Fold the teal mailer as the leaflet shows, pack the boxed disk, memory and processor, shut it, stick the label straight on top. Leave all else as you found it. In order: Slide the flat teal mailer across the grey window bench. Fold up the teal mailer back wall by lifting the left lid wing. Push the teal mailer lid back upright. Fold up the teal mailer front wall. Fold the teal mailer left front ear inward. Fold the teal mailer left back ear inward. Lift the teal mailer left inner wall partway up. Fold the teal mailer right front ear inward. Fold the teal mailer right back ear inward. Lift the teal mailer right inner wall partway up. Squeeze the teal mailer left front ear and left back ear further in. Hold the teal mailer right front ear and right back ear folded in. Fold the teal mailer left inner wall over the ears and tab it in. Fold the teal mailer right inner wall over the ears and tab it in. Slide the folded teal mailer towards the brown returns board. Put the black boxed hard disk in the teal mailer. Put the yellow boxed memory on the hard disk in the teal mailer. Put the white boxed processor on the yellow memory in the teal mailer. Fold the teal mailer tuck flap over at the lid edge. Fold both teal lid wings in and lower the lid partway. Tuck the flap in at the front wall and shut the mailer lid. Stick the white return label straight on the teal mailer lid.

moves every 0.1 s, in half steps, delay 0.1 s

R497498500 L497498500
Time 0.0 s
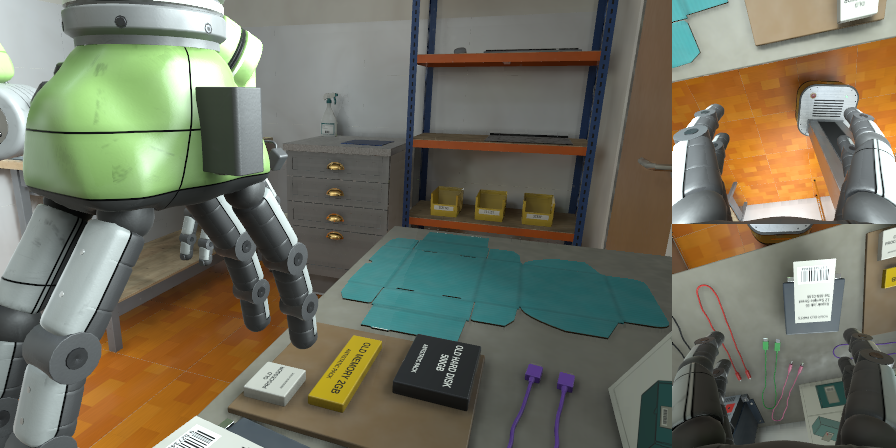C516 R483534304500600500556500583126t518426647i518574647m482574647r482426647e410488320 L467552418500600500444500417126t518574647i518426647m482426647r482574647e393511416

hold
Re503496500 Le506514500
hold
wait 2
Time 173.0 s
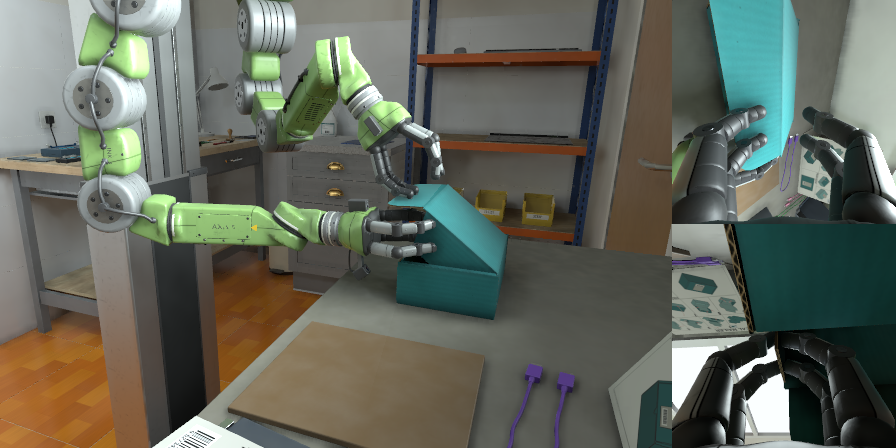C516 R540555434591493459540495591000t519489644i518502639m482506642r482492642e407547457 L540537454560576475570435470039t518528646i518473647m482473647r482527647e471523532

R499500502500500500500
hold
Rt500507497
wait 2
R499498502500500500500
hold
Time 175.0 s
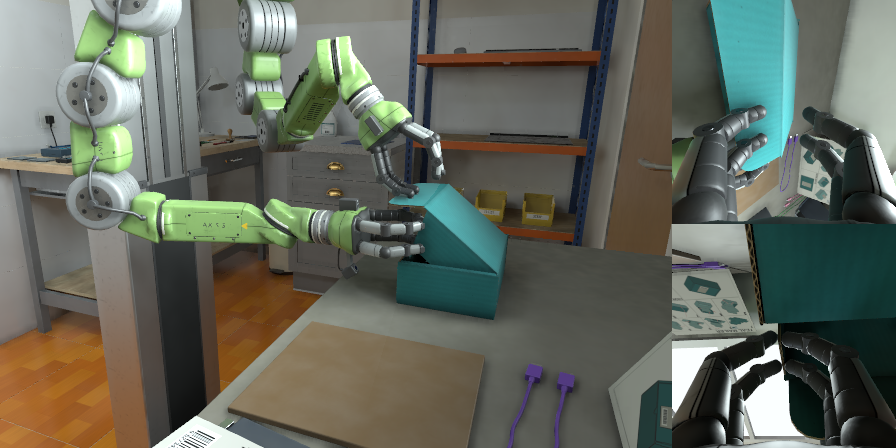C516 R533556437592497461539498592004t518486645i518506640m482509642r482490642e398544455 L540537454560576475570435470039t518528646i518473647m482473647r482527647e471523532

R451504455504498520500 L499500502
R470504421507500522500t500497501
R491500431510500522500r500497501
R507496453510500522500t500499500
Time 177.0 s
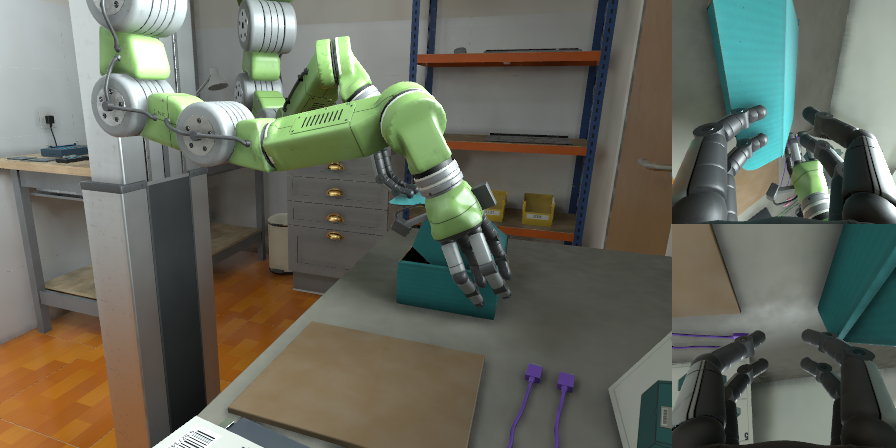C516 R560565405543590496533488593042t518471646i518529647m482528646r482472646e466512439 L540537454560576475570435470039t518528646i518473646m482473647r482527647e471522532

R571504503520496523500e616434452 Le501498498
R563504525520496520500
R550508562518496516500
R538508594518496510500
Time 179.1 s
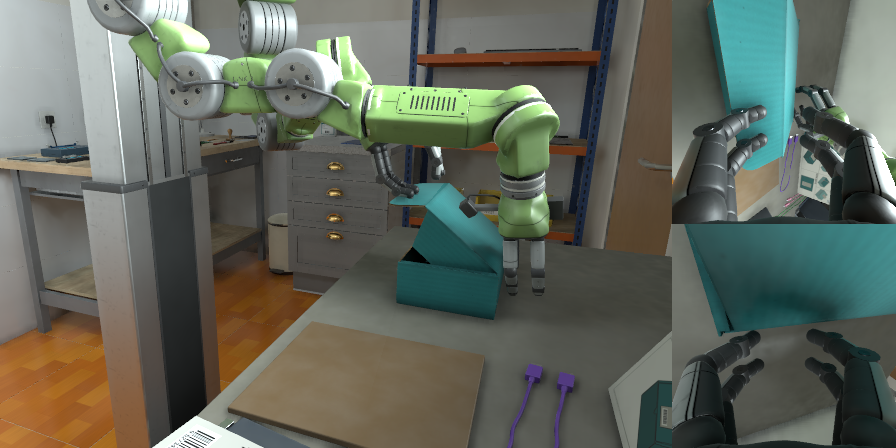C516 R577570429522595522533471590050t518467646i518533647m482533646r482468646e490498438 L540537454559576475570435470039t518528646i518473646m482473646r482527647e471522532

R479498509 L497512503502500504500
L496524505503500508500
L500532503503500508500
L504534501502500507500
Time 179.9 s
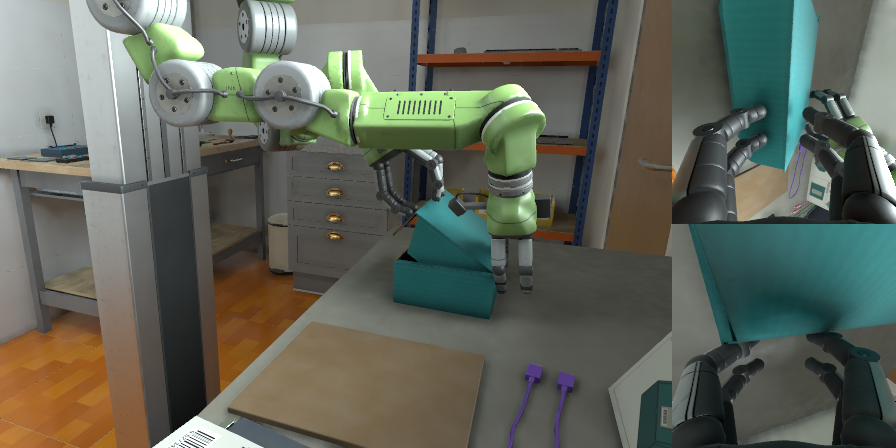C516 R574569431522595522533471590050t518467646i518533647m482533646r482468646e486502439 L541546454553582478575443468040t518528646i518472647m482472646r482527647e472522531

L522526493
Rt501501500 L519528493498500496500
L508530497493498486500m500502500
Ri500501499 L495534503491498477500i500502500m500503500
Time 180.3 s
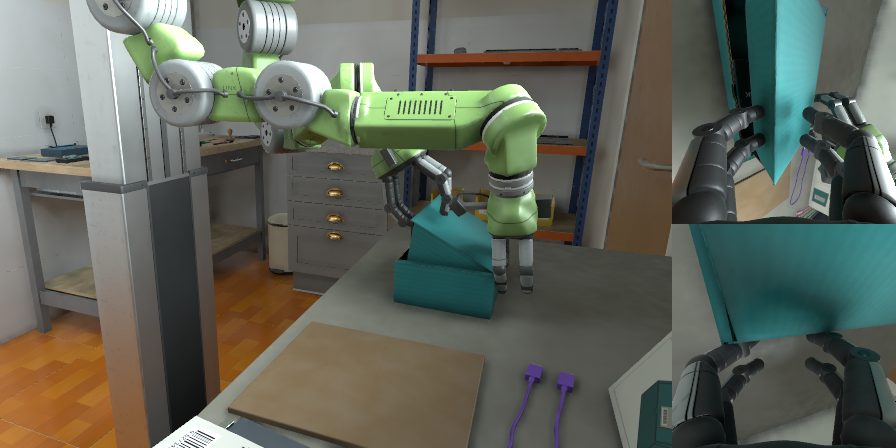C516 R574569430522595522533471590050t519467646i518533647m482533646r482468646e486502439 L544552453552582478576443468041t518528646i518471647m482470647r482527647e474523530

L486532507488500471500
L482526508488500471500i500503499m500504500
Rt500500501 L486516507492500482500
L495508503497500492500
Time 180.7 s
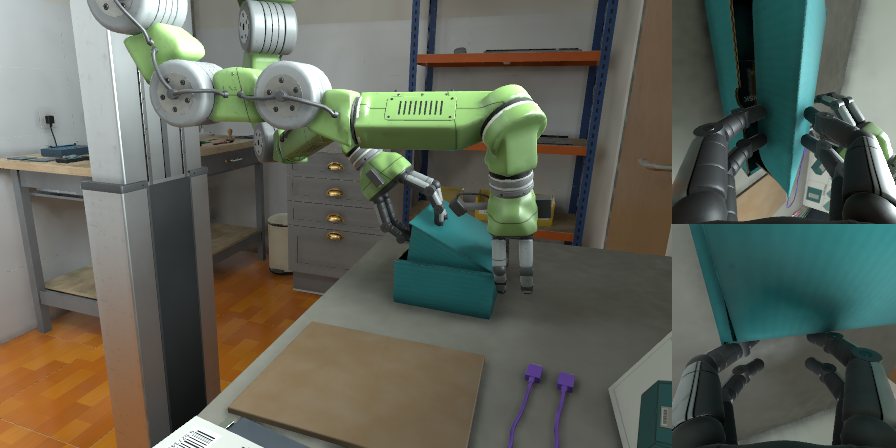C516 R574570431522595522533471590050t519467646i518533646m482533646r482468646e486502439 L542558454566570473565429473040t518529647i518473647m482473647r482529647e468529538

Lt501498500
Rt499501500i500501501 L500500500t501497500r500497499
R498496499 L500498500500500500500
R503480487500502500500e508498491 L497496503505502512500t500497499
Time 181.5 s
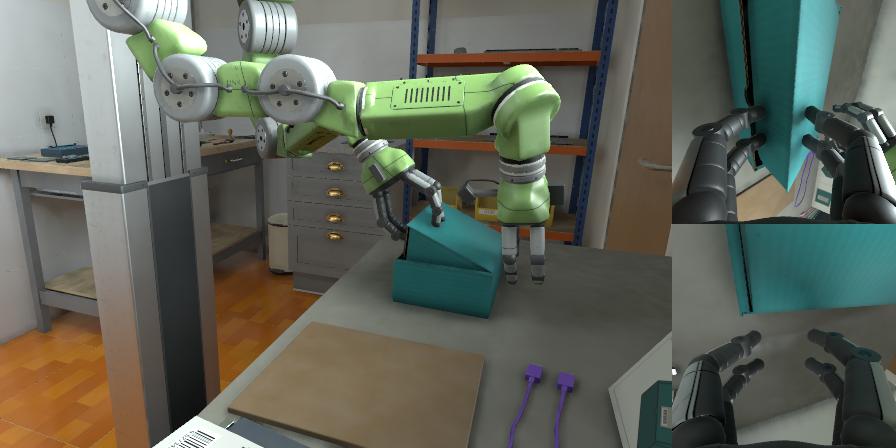C516 R576562425523595522535471589050t518468647i518534647m482533646r482468646e488500436 L541557455553582477575442467041t519529647i518472646m482471647r482529647e470527535

R456454425511528491500t500501500i500498500m500499500r500501500 L491502508515502534500t500494499i500507499m500509498r500493499
R440456416513536491500t500504500i500495499m500495500r500505500 L488514508515500534500t500493498i500509498m500510497r500491498
R437458414513536491500t500502500i500498499m500498500r500502500 L488524505515500532500t500493498i500508498r500491498
R439460415512536489500t500502500i500495500m500496500r500504500 L490530505510500525500t500496499i500503499m500503499r500494499
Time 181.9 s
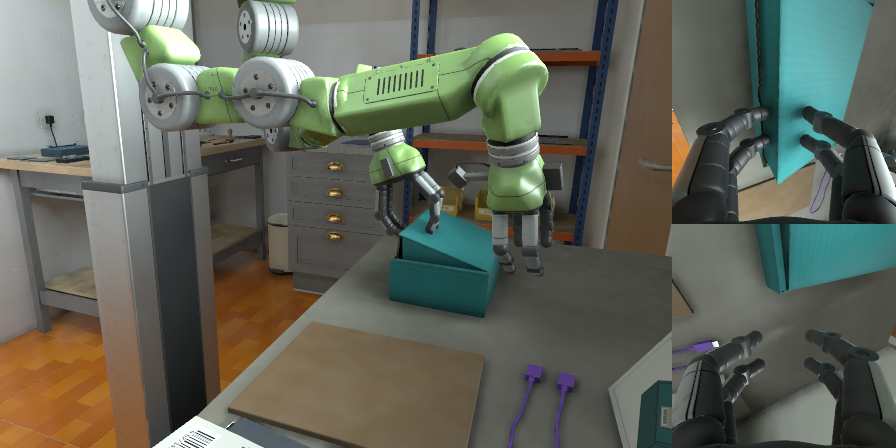C516 R568553409533592524550462578044t518470646i518530646m482530646r482470646e481501430 L538559456532594486586465462031t519525646i518478645m482479645r482527646e476522528

R437464417510536488500i500499500m500499500r500501500 L495530503508500518500t500500501i500499501r500497500
R437468419510538488500i500500501m500500501r500500501 L497528503507500517500t500502501i500496501m500496501
R435472422509538487500i500499500m500499500r500501500 L497524503507500514500t500504501i500493502m500492502r500502501
R434476424507536485500i500501500m500499500r500500501 L497518503505500510500i500493501m500492502r500502501
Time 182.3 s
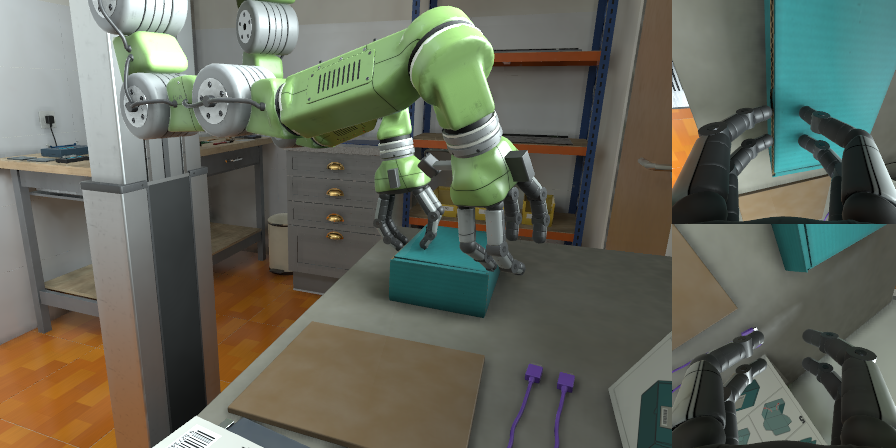C516 R556546392547586520564452559042t518471646i518529647m482529647r482471647e468504426 L537565457519598491589479460030t519524646i518478646m482479645r482526646e480519524

R429482426507536485500i500499500r500501500 L497502503r500502501
R428486427506536484500t500504500i500494499m500494499r500506499 L499464504t500502500i500498500m500498500
R427492429504536483500t500502500i500499500m500499500r500501500 L508422507t500499500i500502500m500502500r500499501
R426494433503534481500t500503500i500496499m500495499r500505499 L531404519500500503500t500497500i500505499m500505499r500496499
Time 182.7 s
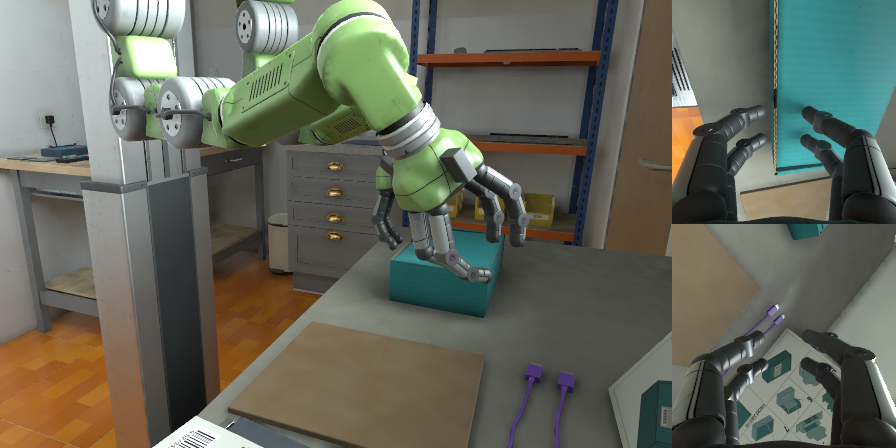C516 R542542376560579510571441539037t518473646i518526646m482526646r482474646e455508425 L537561457516598493590483460038t519527646i518472647m482472647r482528647e482517523

R422498438504534480500t501500500i500500501m500499500r500501500 L555424537502500504500t500492498i500512497m500512497r500489497
R420502439504534480500i500501500m500501500r500499500 L577452548503500505500t500497500i500503500m500503500r500496500
R421508442503534479500t500501500i500500501m500500501r500499500 L588474555503500505500t500495499i500507498m500507498r500492498
R421512442501534477500t500501500i500501500m500501500 L591486557503500505500t500501501i500499501m500499501r500501501
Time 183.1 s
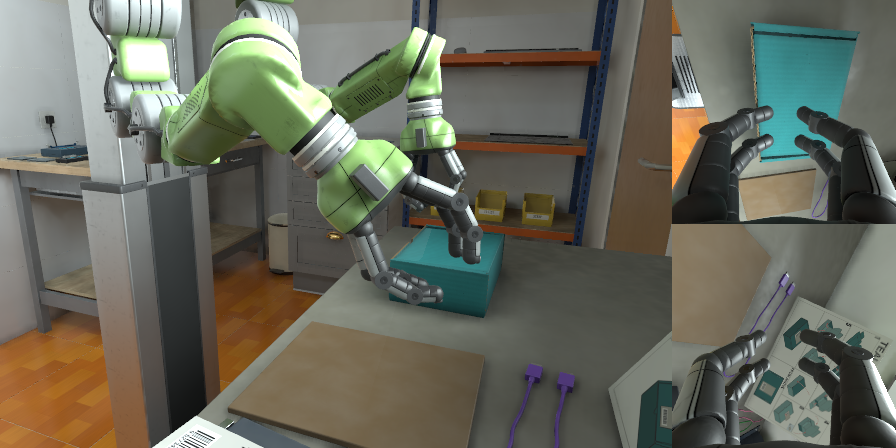C516 R527542361571570496569430520036t519474646i518526647m482525646r482475646e444514428 L549548464513599494590486459025t519521646i518480645m482480645r482521646e488509521

R418516445502534476500i500499500 L589488556503500505500t500499500i500503500m500503500r500497500
R415518445502532476500 L589486556502500504500t500492498i500512497m500512497r500488497
R415522448501532474500 L589486556502500504500t500497501i500502501m500502501r500497501
R415524448501532474500t500503499i500494498m500495499r500505499 L588488555502500504500t500498501i500501501m500501501r500498501
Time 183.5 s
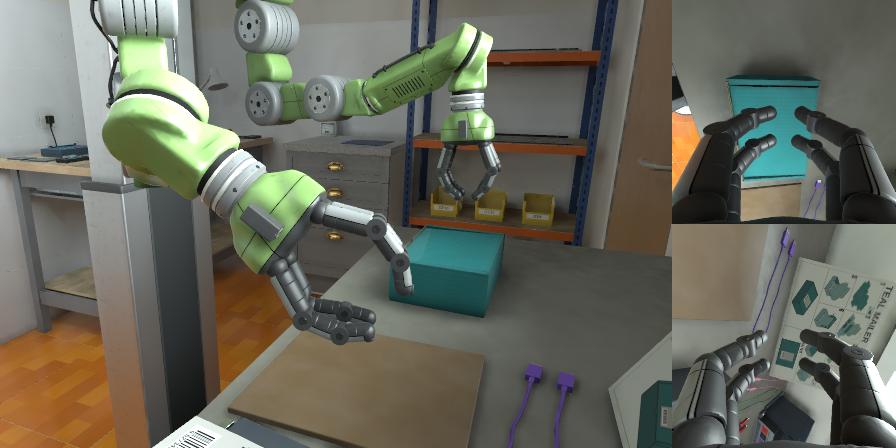C516 R510546349580557480559419503035t519475646i518525647m482525646r482475646e434520433 L567546475508600496591491459013t519516645i518487644m482487644r482514644e500504521

R414528449501532474500t500502500i500498500m500499500r500501500 L589488556503500505500t500499501i500500502m500500502r500500502
R416526451502530473500t500502500i500496500m500497500r500503500 L589488556t500496500r500497501
R416528454502530473500t500506499i500492498m500492498r500508498 L582488552503498503500
R414528452502530473500t500501500i500499500m500499500r500501500 L552492535t500495498i500507497m500508497r500492497
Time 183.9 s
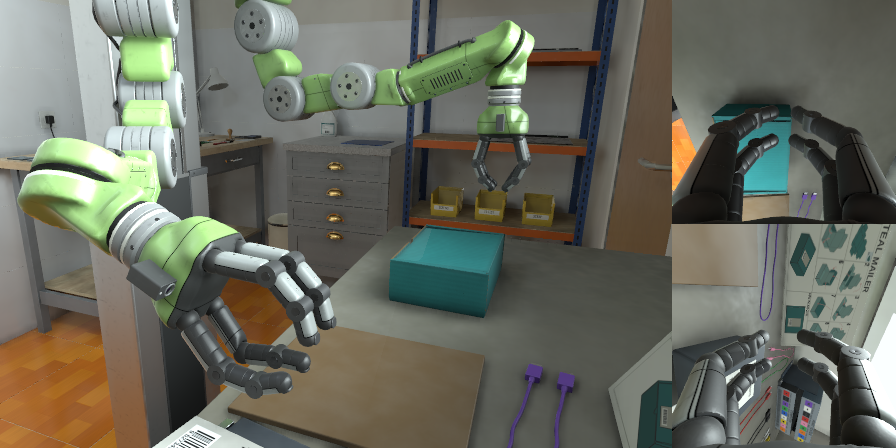C516 R493551338583542463542410491028t519477646i518522646m482523646r482477646e428526437 L586543486504600498591496459011t519514646i518487646m482487646r482513647e514498522

R419526456502528476500t500499501i500503501m500502501r500498501 Lt500499501i500501501m500501501r500499500
R445516471502518483500 Lt500497499i500505498m500505498r500494498
R477506490m500502501 Lt500493497i500511495m500510495r500489495
Lt500501501i500498501m500498501r500503501
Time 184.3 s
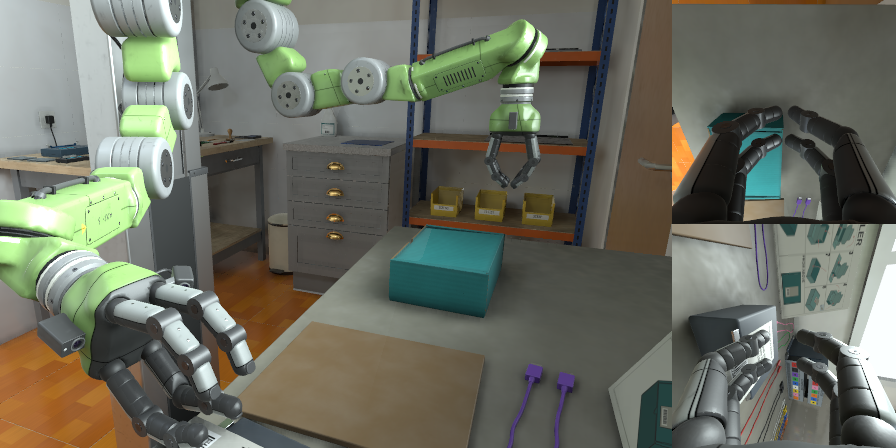C516 R480555330582531451526405484029t519477647i518522647m482523646r482477646e425530437 L590543489503600499591496459003t519510646i518491645m482491645r482508645e520495522

L500500503t500503502
hold
hold
R500498503
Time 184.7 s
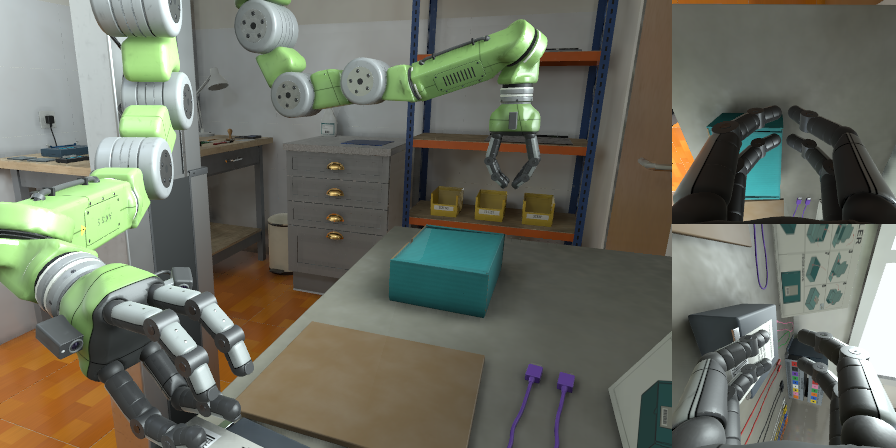C516 R480555330581531451526405484029t519477647i518523647m482523647r482477647e425530437 L591543489503600499591496459007t519512647i518489646m482489646r482511646e520495522

R502498504 L497498503
hold
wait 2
L500498503 B496500500
B483500500
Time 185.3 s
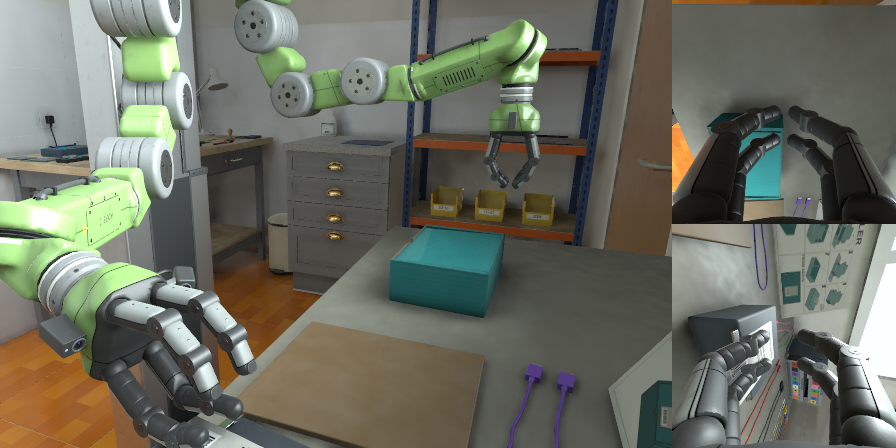C516 R480555330581531451526405484029t519477647i518523647m482523647r482477647e425530438 L591543489504600499591496459007t519512647i518488647m482488647r482512646e519495522

B467500500
B453500500
B449500500
B453500500
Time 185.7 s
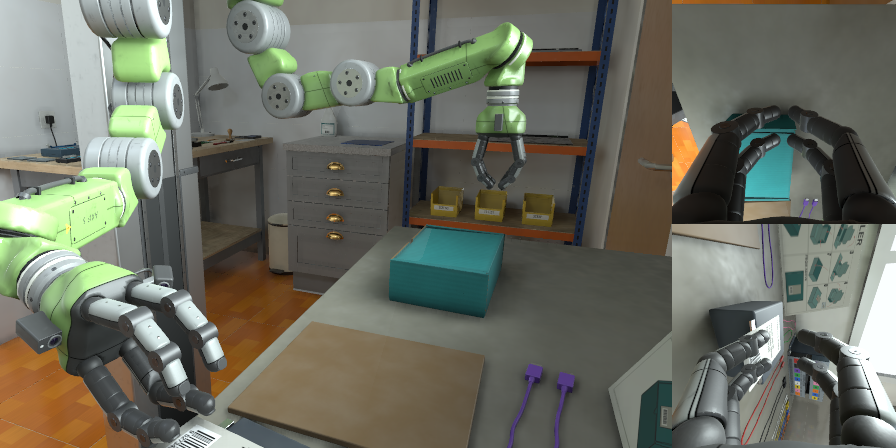C516 R471556334581531451527405484029t519477647i518523647m482523647r482477647e415530442 L582543493503600499591497459007t519512647i518488647m482488647r482512646e509496527

B467500500
B485500500
hold
hold
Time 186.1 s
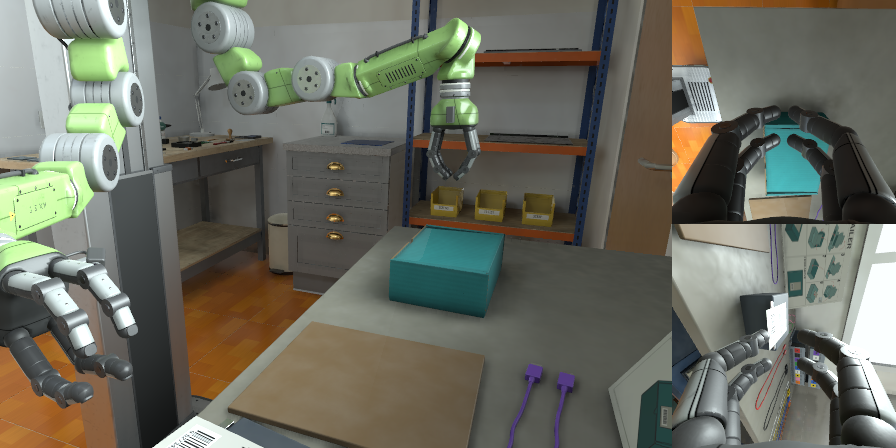C516 R454554341582530451525405484029t519477647i518523647m482523647r482477647e402530447 L565541500505600498591495460007t519512647i518488647m482488647r482512646e496495532

hold
hold
hold
hold
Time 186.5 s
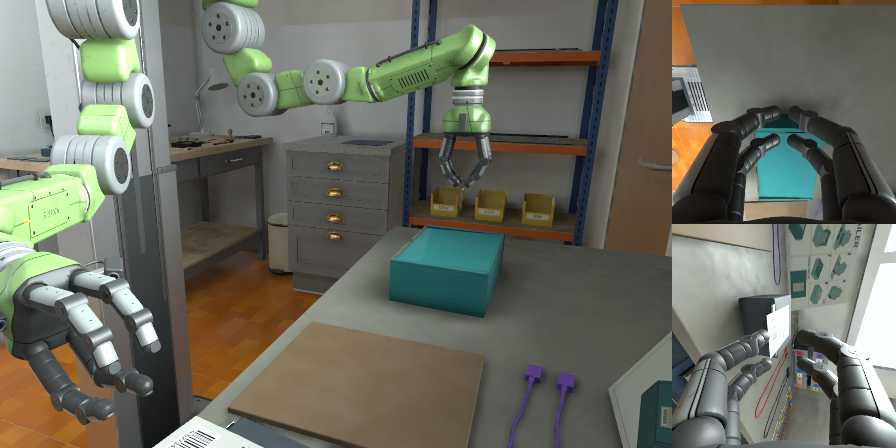C516 R459556339581531451527405484029t519477647i518523647m482523647r482477647e402530447 L569544499503600499591497459007t519512647i518488647m482488647r482512646e497495532

hold
hold
hold
hold
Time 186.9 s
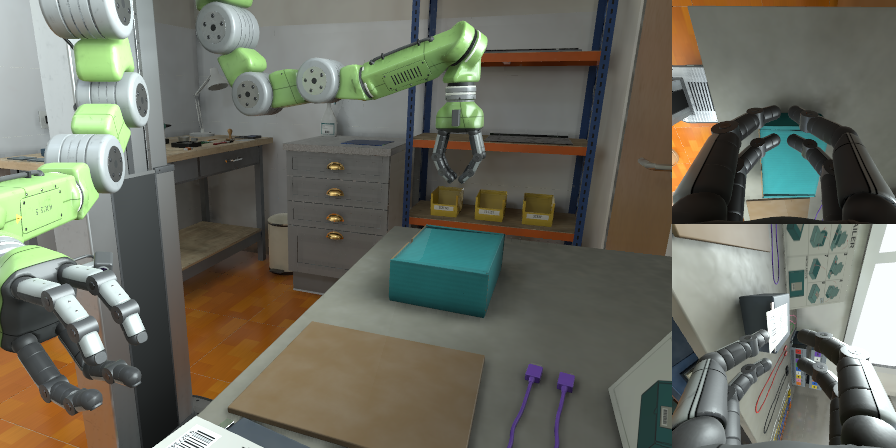C516 R457555340581531451526405484029t519477647i518523647m482523647r482477647e402530447 L567543499503600499591496459007t519512647i518488647m482488647r482512646e496495532

R507520495491500487500
R515542486484500473500 L493496505
R523558480481502467500
R525552477481502470500t500501500i500499500m500499500r500501500
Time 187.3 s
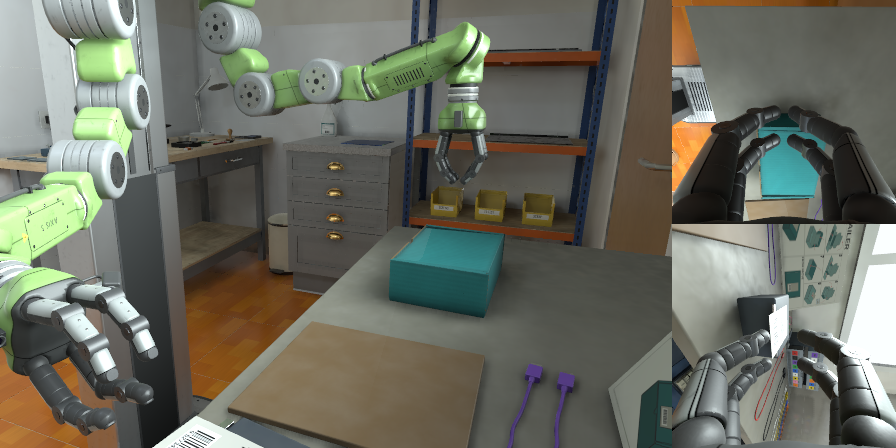C516 R459559338584521450518402489030t519477647i518523647m482523647r482477647e402533446 L567543499504600498591496459007t519512647i518488647m482488647r482512646e496495532

R530536478487502481500
R531516479t500502500i500498500m500498500r500502500
R530502484t500504499i500494499m500495499r500505499
R527498487500500500500t500501500i500499500m500499500r500501500
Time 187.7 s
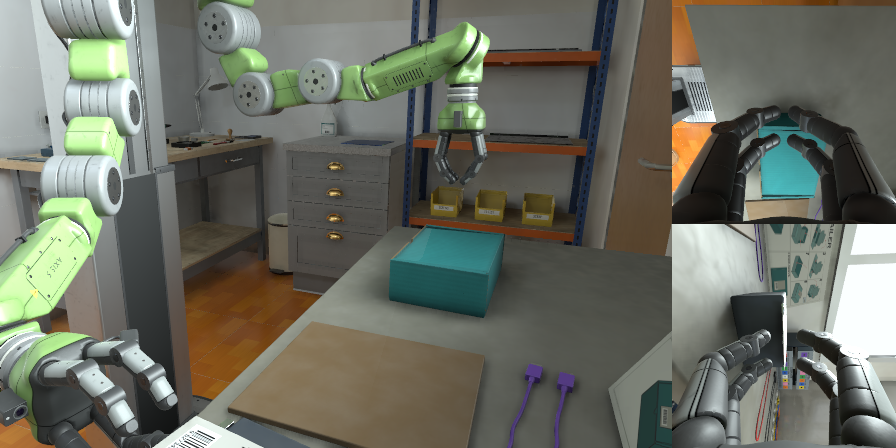C516 R465567333585504448504400498027t519478647i518522647m482522647r482478647e404537438 L567543499504600499591496459007t519512647i518488647m482488647r482512646e496496532

R518496492
hold
hold
Rt500503500i500497500m500498500r500502500
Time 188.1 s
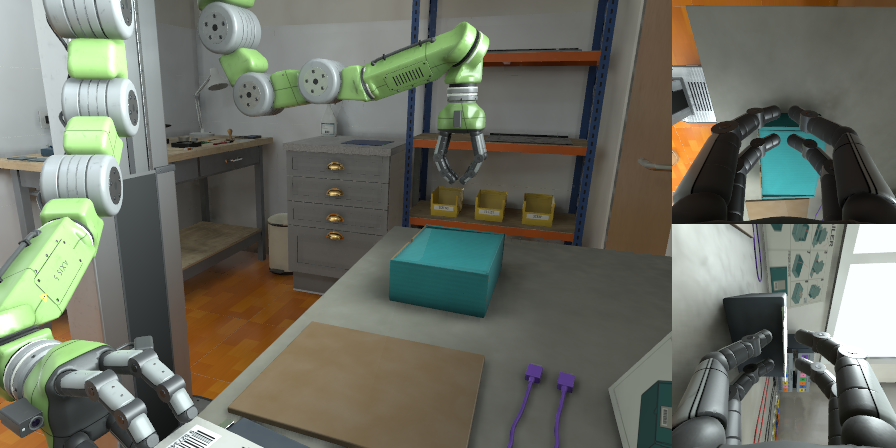C516 R469567331585504448503400498025t519480647i518520647m482520646r482479646e405536435 L567543499504600499591496459007t519512647i518488647m482488647r482512646e496496532

Rt500505500i500495500m500495500r500505500
Rt500505500i500495500
Rt500505500i500495500m500495500r500505500
Rt500505500i500495500m500495500r500505500
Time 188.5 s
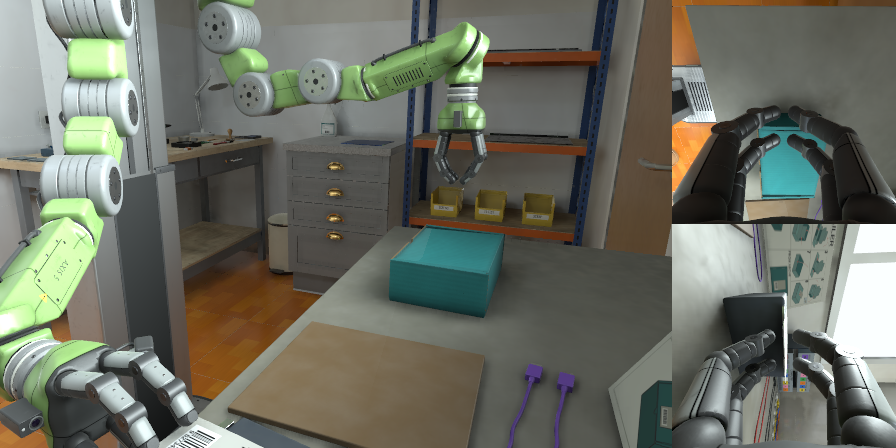C516 R469567331585504448504400498017t519484647i518516647m482517646r482483647e405536435 L567543499504600499591496459007t519512647i518488647m482488647r482512646e496496532

Rt500505500i500495500m500495500r500505500
Rt500505500i500495500m500495500r500505500
Rt500505500i500495500m500495500r500505500
Rt500505500i500495500m500495500r500505500
